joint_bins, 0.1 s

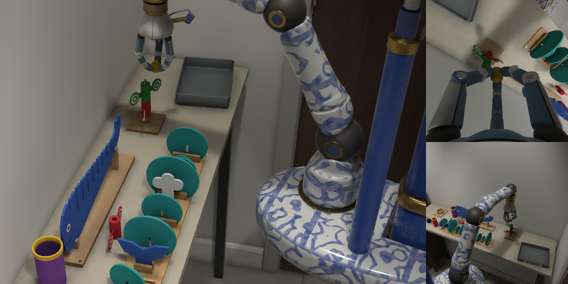R joints -3 23 -3 69 1 87 -109, 551 10 203, 0 0 -100, -33 94 0, 16, tips 0 -16 146, 13 8 146, -14 9 146. Torso joints 468. Base. Camera -233 1362 1135, 33 -73 -60, -90 -44 3

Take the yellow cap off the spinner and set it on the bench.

127 118 129 147 127 119 130 27 128 128 128 128 128 128 128 128 128 128 128 128 128
